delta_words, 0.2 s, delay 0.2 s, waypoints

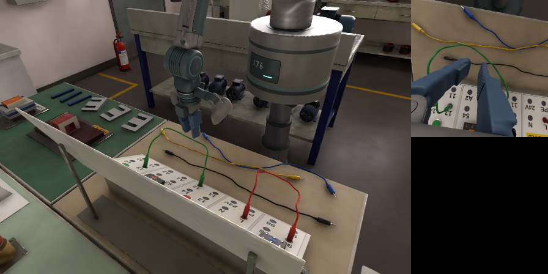R -51 483 663, 5 99 15, 75 7 -66, 20. Camera 1418, -2 60 80, 100 4 0

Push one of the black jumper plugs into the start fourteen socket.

R left 11 down 4 away 14 tipaway 8 ccw 16
